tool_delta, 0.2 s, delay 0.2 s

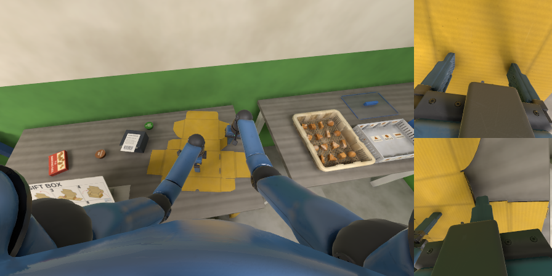R 125 823 490, -21 98 1, 98 21 -5, 0. L -50 873 383, 0 100 0, -6 0 -100, 94. Base. Camera 1668, 0 85 53, 100 0 0

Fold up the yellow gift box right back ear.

R501445532491500500500 L500501507500500500500 B500500500
